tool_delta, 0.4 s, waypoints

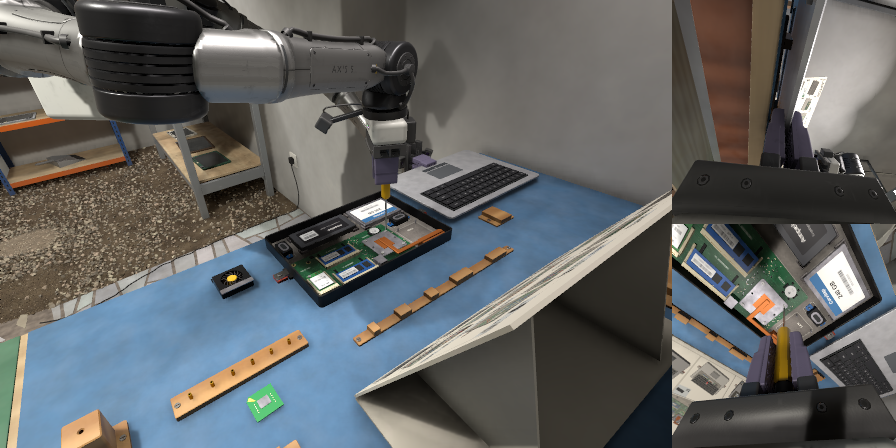R 68 268 573, 1 100 0, -5 0 100, 16. L 219 394 877, 55 0 -83, 0 -100 0, 5. Base. Camera 406, -4 54 84, 100 7 0

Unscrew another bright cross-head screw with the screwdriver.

R498503498501500606484 L500500500500500500495 B500500500
